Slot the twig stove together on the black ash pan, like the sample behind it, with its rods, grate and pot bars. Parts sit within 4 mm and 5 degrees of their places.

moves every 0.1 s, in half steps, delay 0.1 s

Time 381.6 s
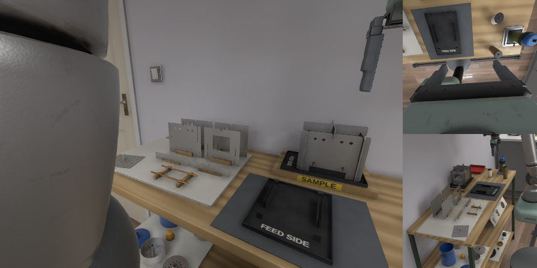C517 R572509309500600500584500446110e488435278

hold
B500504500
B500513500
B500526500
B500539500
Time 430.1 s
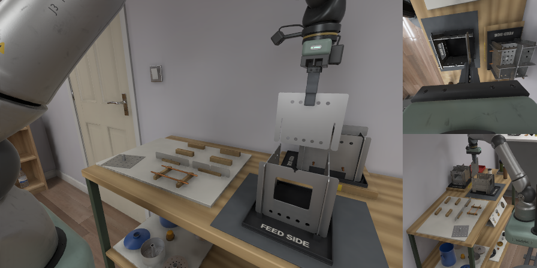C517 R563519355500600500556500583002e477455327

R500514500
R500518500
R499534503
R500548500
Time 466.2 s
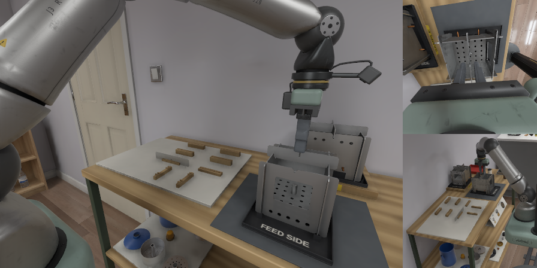C517 R553540342500600500444500417020e466455342

R424498557500498500500
R423514558
R423524558
R422526561500498500503
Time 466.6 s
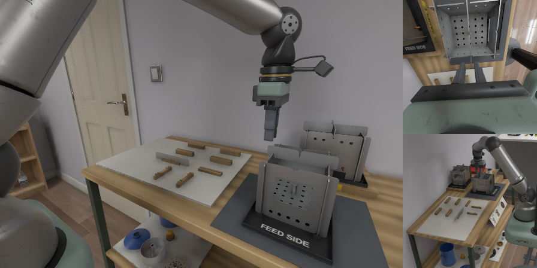C517 R538539354500600500445500417020e454449342

R421528559
R423528558e454494512
R423530558
R424530560500498500500
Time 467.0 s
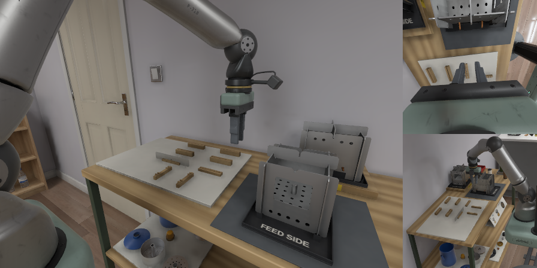C517 R521545367500600500446500416023e443447343

R423528558
R423528558500498500504
R423530558
R424530560
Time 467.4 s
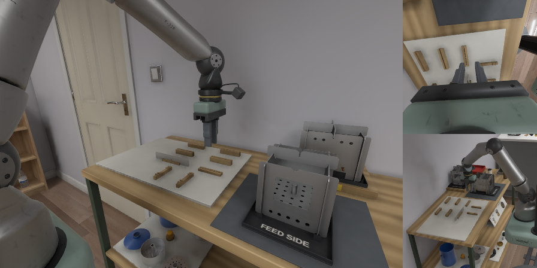C517 R506551378500600500446500416024e434446345

R424530560501498502500
R423530558
R424534557
R428536555500498500503
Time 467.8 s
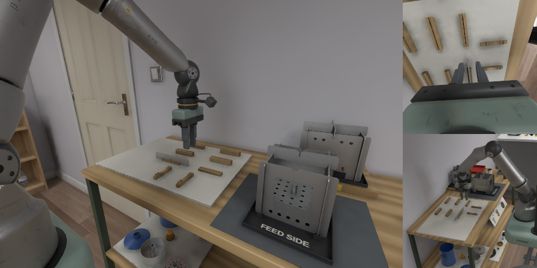C517 R486558393500600500448500415027e426448349

R444536543e470520529
R461532529
R480520514
hold
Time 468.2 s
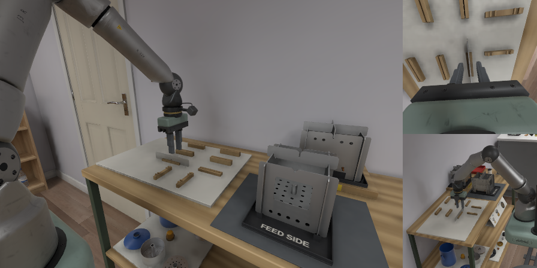C517 R474566403500600500448500414030e420452355

hold
hold
R503516501500500500493
R503530501500500500488
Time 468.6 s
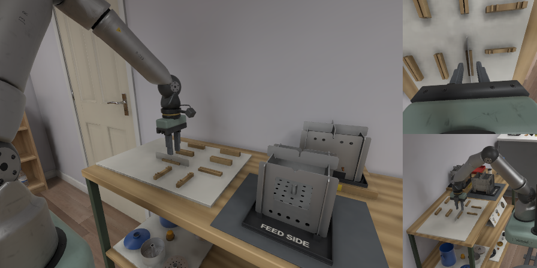C517 R473567403500600500448500414030e420452355

R503532501
R500526500
R500516500
hold
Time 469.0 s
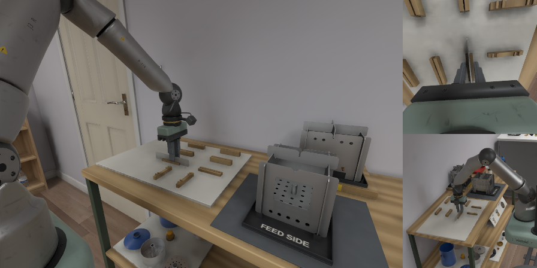C517 R473573403500600500448500414018e421455359

hold
R500498500500498500482
hold
R500500500
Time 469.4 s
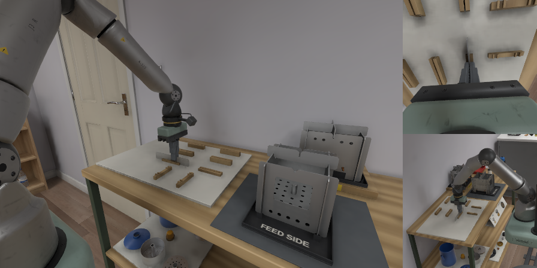C517 R473574403500600500449500414001e422455359

hold
hold
hold
R502478499500496500500
R505456497500490500500
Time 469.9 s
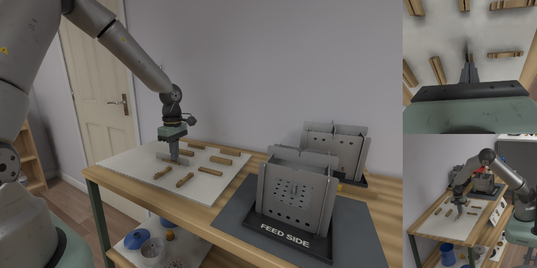C517 R473574403500600500449500414001e422455359

R525448483500480500500
R548452468500470500500
R566458455500466500500
R574462448500466500500
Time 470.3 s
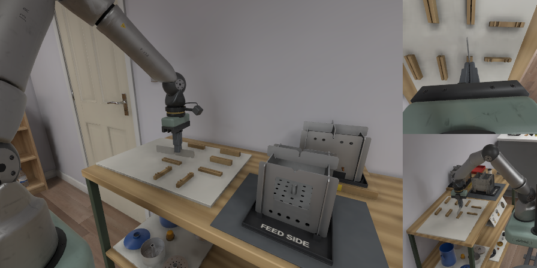C517 R479564400500600500462500408001e424450353

R576466447500466500500
R576466447500466500500
R576466447500464500500
R576466447498464501500
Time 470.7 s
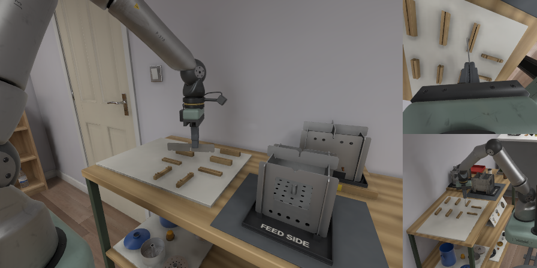C517 R496556388500600500487500401001e434446345

R574466448500464500500
R574466448500464500500e532498484
R576466447500464500500
R576468447499464498500
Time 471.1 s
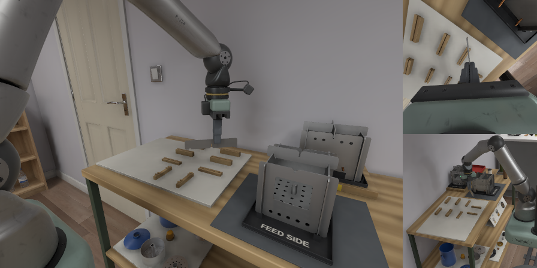C517 R512548376500600500515500401001e442445340

R576466447499464498500
R574466448500464500500
R574468448500464500500
R576466447500466500500
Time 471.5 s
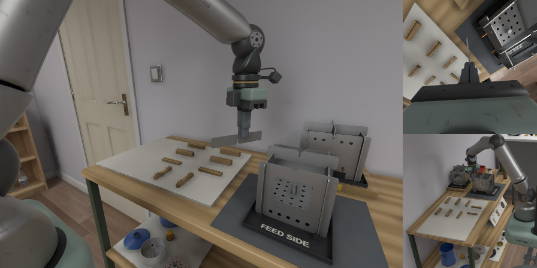C517 R529541365500600500542500409001e451446337

R576466447500464500500
R576470447500464500500
R571478450500464500500
R563492457500466500500
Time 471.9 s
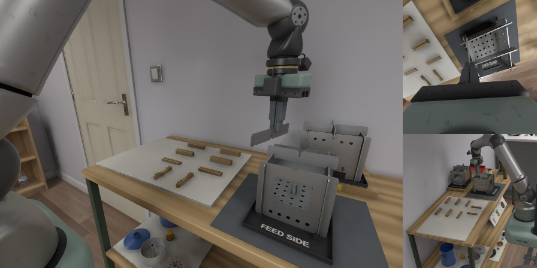C517 R546534353500600500565500424001e461449333

R543514471499468498500
R523528484499472498500
R509520495500484500500
R503506498
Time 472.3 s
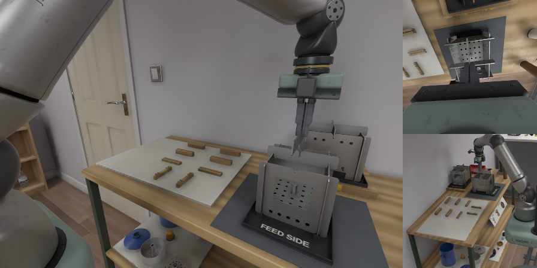C517 R555535346500600500580500440001e470452332

hold
hold
R499504498
R497510499501500497500
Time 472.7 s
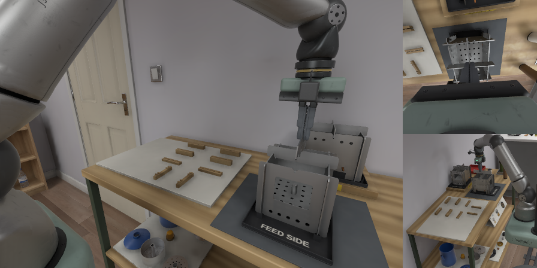C517 R556537346500600500583500444001e470453332

R498514501
R498516501
R500522500
R500524500e505510513
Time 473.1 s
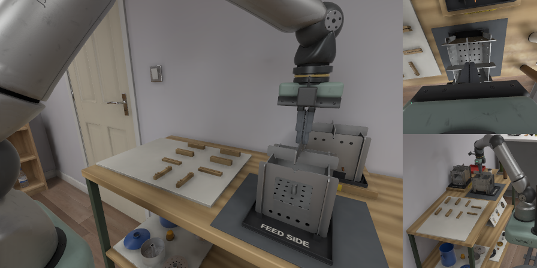C517 R556539346501600500583499444001e470453332

R500524500e505510513
R500522500e506506506
R499514498
hold
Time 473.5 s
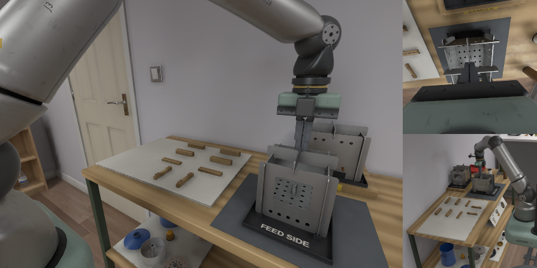C517 R556545345501600500583499444001e471454334

hold
R500500500
R500500500500500500516
hold
hold
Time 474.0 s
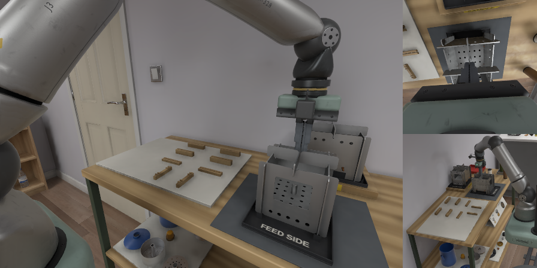C517 R556545345501600500583499444012e471454334

hold
hold
hold
R500472500500500500511
R500442500500500500526
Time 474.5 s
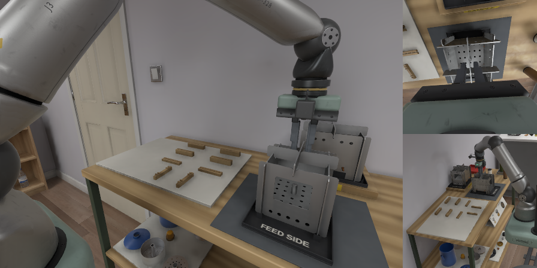C517 R556545345501600500583499444017e471454334

R500418500
R501414502501500502507
R500428500
R500454500
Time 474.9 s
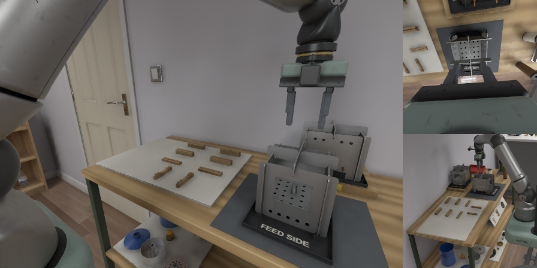C517 R556527346500600500583500444050e468451331

R500478500
hold
R500500500
hold
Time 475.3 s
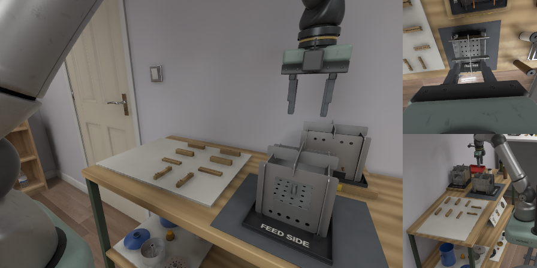C517 R556523345500600500583500444050e467450330

hold
hold
hold
hold
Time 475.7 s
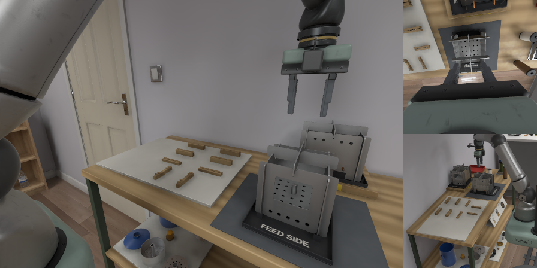C517 R556523346500600500583500444050e467450330

hold
hold
hold
hold
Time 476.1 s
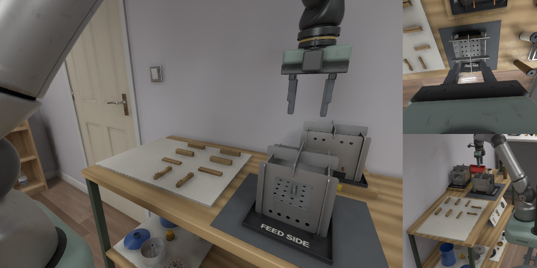C517 R556523346500600500583500444050e467450330

done
